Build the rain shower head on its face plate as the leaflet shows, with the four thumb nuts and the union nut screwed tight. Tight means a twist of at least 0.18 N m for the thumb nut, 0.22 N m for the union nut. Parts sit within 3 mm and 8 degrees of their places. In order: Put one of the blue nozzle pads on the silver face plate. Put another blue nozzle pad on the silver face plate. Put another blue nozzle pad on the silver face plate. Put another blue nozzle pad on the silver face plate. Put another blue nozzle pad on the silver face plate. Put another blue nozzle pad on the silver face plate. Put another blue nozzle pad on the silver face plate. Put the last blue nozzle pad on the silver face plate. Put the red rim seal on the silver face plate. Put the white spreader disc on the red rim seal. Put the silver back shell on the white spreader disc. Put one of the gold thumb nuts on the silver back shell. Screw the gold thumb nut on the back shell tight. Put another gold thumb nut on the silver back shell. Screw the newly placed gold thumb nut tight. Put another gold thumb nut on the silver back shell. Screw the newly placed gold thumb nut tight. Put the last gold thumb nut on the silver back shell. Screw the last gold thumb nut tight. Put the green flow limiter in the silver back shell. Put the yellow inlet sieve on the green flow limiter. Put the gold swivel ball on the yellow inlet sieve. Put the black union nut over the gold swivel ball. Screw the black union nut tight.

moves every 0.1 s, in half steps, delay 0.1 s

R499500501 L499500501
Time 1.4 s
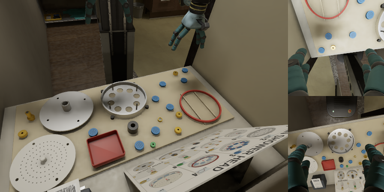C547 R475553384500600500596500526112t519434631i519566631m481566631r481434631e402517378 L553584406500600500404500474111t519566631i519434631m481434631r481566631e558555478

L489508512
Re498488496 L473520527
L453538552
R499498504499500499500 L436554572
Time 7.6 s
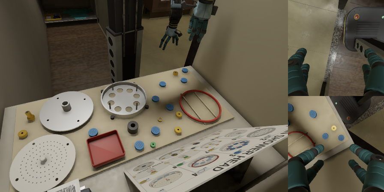C547 R564581421498600500507500600046t519471631i519533631m481533631r481467631e501521380 L557649521500600500420500440111t519566631i519434631m481434631r481566631e552525555

R524548521i500494500m500494500r500506500
R508524509501492496500t500507499i500491498m500491498r500509498
R499508501t500502500i500497500m500497500r500503500
hold
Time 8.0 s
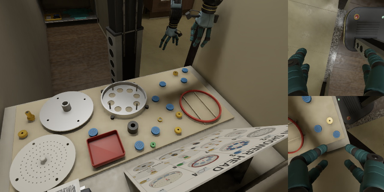C547 R570590426499600500492500600031t519477631i519524631m481524631r481476631e505524388 L557649521500600500420500440111t519566631i519434631m481434631r481566631e552525555

Rt500498500
Ri500501500m500501500r500499500
R499506501e501506501 L499508501e500508500
R499520501e501520501 L497520500e500522500
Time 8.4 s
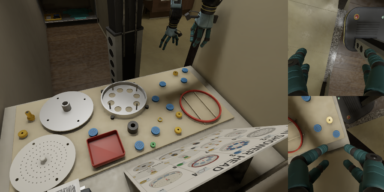C547 R570590426500600500491500600031t519477631i519523631m481523631r481477631e505524387 L557649521500600500420500440111t519566631i519434631m481434631r481566631e552525555

R497536500e501538501 L497538500e500538500
R497552500e500550503 L499552499e500552497
R499562499e500556503 L499562499e500560494
R499560499e500554503 L499558499e500558497
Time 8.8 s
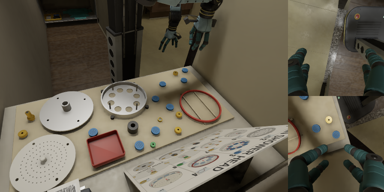C547 R570596426500600500491500600031t519476631i519524631m481524631r481476631e505529388 L557654521500600500420500440111t519566631i519434631m481434631r481566631e552531554

R497556500e501554501 L499556501e501556499
R497550500e500552500 L499550501e501552501
R497552500e501552501 L499552501e500552500
R497550500e501552501 L499550499e500552500
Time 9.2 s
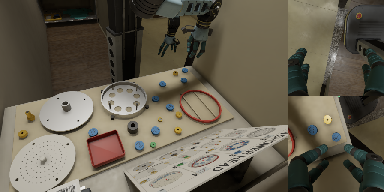C547 R570606426500600500491500600031t519476631i519524631m481524631r481476631e505539388 L557665521500600500420500440111t519566631i519434631m481434631r481566631e552541554

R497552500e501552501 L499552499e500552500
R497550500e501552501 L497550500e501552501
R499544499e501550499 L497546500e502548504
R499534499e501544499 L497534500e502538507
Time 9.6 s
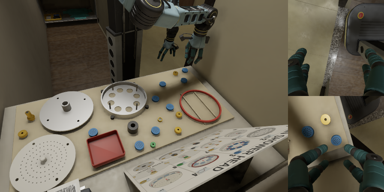C547 R570615426500600500491500600031t519476631i519524631m481524631r481476631e505548388 L557674521500600500420500440111t519566631i519434631m481434631r481566631e552550554

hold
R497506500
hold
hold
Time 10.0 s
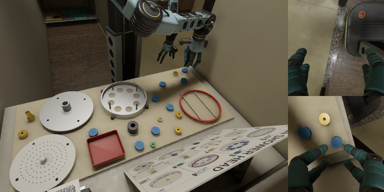C547 R570619426500600500491500600031t519476631i519524631m481524631r481476631e505554387 L557678521500600500420500440111t519566631i519434631m481434631r481566631e552555555

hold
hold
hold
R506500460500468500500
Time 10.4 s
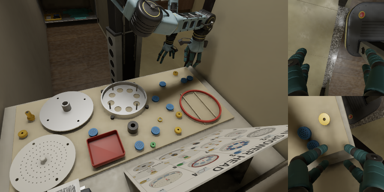C547 R570620426500600500491500600031t519476631i519524631m481524631r481476631e505554387 L557678521500600500420500440111t519566631i519434631m481434631r481566631e552555555

R512500423499438499500
R514500408499428499500
R512500423500440500500
R507500453500462500500
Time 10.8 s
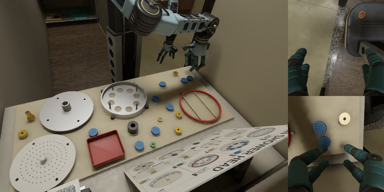C547 R572620417500600500465500594031t519476631i519524631m481524631r481476631e504551384 L557678521500600500420500440111t519566631i519434631m481434631r481566631e552555555

hold
hold
hold
hold
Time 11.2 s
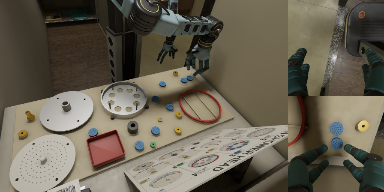C547 R573620411500600500450500586031t519476631i519524631m481524631r481476631e504550383 L557678521500600500420500440111t519566631i519434631m481434631r481566631e552555555

R489522498
R484542497
R483554495
R489550498
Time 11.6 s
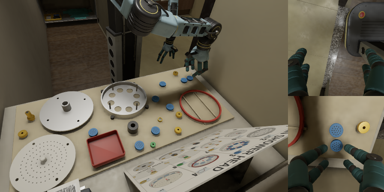C547 R572623411500600500450500586031t519476631i519524631m481524631r481476631e503551383 L557678521500600500420500440111t519566631i519434631m481434631r481566631e552555555

R493540499
R496526502t500506500i500494500m500494500r500506500
R497514500t500505500i500496500m500495500r500505500
R497508500t500504499i500493498m500493498r500507498
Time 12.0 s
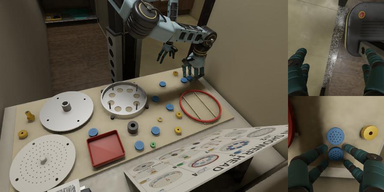C547 R571630410500600500450500587029t519478631i519523631m481523631r481477631e502554384 L557678521500600500420500440111t519566631i519434631m481434631r481566631e552555555

Rt500504500i500495500m500495500r500504500
Rt500504500i500496500m500496500r500504500
Ri500497501m500497501r500503501
Rt500504500i500496500m500496500r500504500
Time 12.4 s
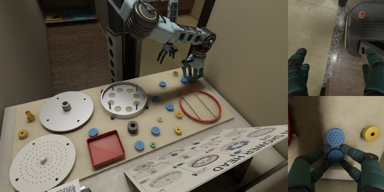C547 R571632410500600500450500587016t519484631i519516631m481516631r481483631e502555385 L557678521500600500420500440111t519566631i519434631m481434631r481566631e552555555

Rt500502500i500496499m500496499r500504499
Rt500504498i500492496m500492496r500508496
Rt500506497i500490495m500490495r500510495
R499496501i500491496
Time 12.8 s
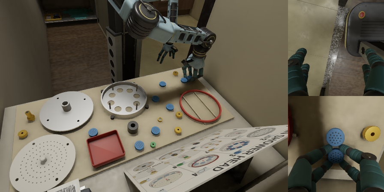C547 R571632410500600500450500587011t519486631i519513630m481513631r481486631e502555385 L557678521500600500420500440111t519566631i519434631m481434631r481566631e552555555

R499486501i500494498m500492497r500507498
R497474500i500496499m500492497r500504499
R499466499t499505498m500492497
R494462498t499506498i500494498m500490497r500506498
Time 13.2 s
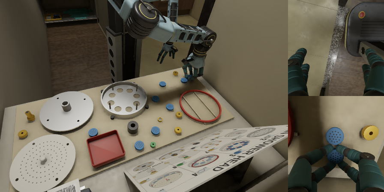C547 R571630410500600500450500586004t519487630i519507628m481511629r481492628e502554384 L557678521500600500420500440111t519566631i519434631m481434631r481566631e552555555

R471454490500502500500
R442448481500504500500t500507498m500490496
R405458469500506500500t500508498i500493497m500488495r500508497e423482427
R376474459500506500500t499508497i500491496m500487494r500509496e401484422
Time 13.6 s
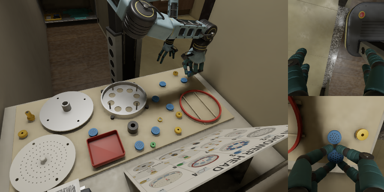C547 R567622409501600500451501587003t519488630i519507628m481510630r481492628e498551378 L557678521500600500420500440111t519566631i519434631m481434631r481566631e552555555

R354486453500508503500t499508497i500490496r500510496
R344492450500508503500m500487494r500511495
R340492448500508503500t499508497i500489495
R338494450500508503500
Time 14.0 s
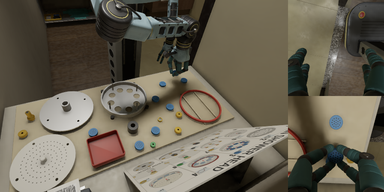C547 R545618401501600499455501589003t520489630i519508629m481509629r481491629e478549365 L557678521500600500420500440111t519566631i519434631m481434631r481566631e552555555

R337494449500510503500
R337494449500510503500i500489495m500489495r500511495
R338496450500510503500
R340498451502508504500t498506498m500490496
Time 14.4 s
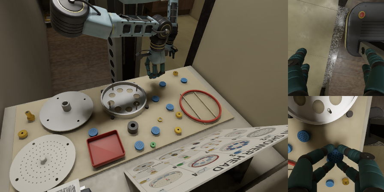C547 R517617392502600499459502591004t520490630i519510630m481509629r481490630e449544361 L557678521500600500420500440111t519566631i519434631m481434631r481566631e552555555

R353500455500508503500i500489496r500511496
R370500459500506503500
R399502469500506503500i500490496m500491496r500510496
R429504477t498505498i500491497m500493497r500509497
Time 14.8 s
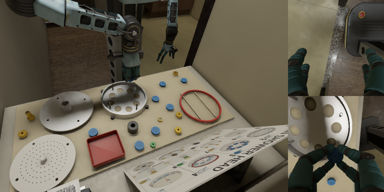C547 R491617384501600499464501593004t520490630i519510630m481508630r481489630e422534368 L557678521500600500420500440111t519566631i519434631m481434631r481566631e552555555

R461504487t498504499i500492498m500494498r500508498
Rt498503499i500493498m500495498r500507498
R496500499i500494498m500496499r500506498
Rt498502499i500496498m500498499r500504498
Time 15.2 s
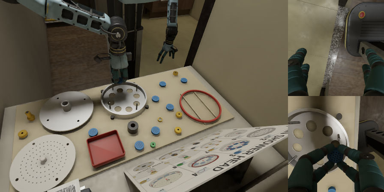C547 R482617381500600500465500594005t520490630i519511631m481509630r481489631e413530373 L557678521500600500420500440111t519566631i519434631m481434631r481566631e552555555

Rt498501500i500497499m500499500r500503499
Ri500498499r500502499
Rt498501500m500499500r500502500
Rt498500500
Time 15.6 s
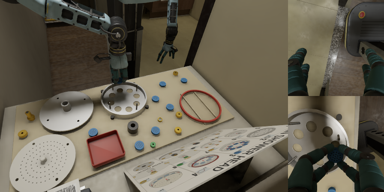C547 R482617381500600500465500594006t520489631i519511631m481509631r481489630e413530373 L557678521500600500420500440111t519566631i519434631m481434631r481566631e552555555

R503500500i500498500m500500499r500501500
hold
Rm500501500
hold
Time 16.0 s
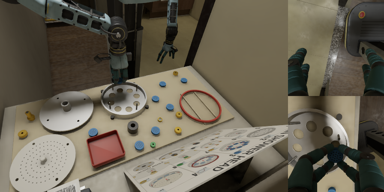C547 R482617381500600500465500594007t520489631i519512631m481510630r481489631e414530373 L557678521500600500420500440111t519566631i519434631m481434631r481566631e552555555

hold
R500522500i500499500
R501542499
R501554499
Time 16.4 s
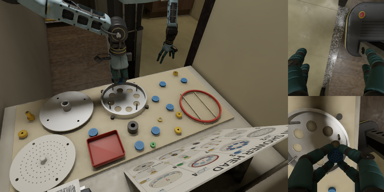C547 R482618381500600499465500594007t520489631i519512631m481510631r481489631e414530373 L557678521500600500420500440111t519566631i519434631m481434631r481566631e552555555

R501550499
R500538500i500498499
R500524500
R500512500
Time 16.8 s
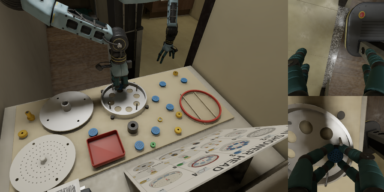C547 R482627381500600500465500594008t520488631i519513632m481510631r481489631e417534371 L557678521500600500420500440111t519566631i519434631m481434631r481566631e552555555

hold
hold
hold
R500504503
R500508503
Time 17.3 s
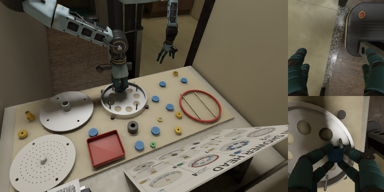C547 R482629381500600500465500594008t520488631i519513631m481510631r481489631e418535371 L557678521500600500420500440111t519566631i519434631m481434631r481566631e552555555

R500512503
R500510500t499501500
R500508500t499499500i500500499m500502500r500498500
Rt499495500i500504500m500506501r500495501
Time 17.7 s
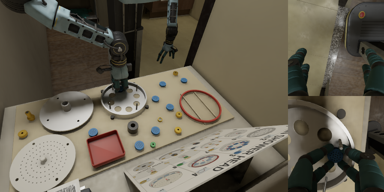C547 R482630381500600500465500594008t520488631i519513631m481511631r481489631e418535371 L557678521500600500420500440111t519566631i519434631m481434631r481566631e552555555

Rt499493500i500506500m500508501r500493501
Rt499493500i500507500m500507500r500493500
Rt499494500i500508501m500506500r500493500
Rt498497500i500507501m500505500r500495500
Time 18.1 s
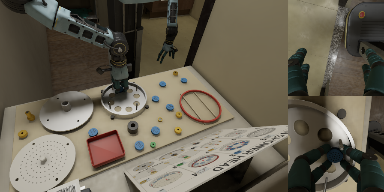C547 R483631381500600500465500594017t520481631i519515630m481517631r481482631e418536371 L557678521500600500420500440111t519566631i519434631m481434631r481566631e552555555

Rt499500500i500507501r500499500
Rt499498500i500511501m500508500r500497500
R500496500t500498500i500512501m500508500r500498500
R501492499i500512501m500508500
R500492500i500511501m500507501
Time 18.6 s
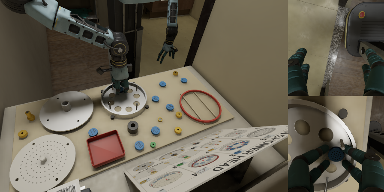C547 R483630381500600500465500594024t518478631i519519630m481521630r481478631e419536371 L557678521500600500420500440111t519566631i519434631m481434631r481566631e552555555

Ri500510501
hold
Ri500507502m500501501
hold
R499498504t500498500i500508502m500501501r500498500
R499488504
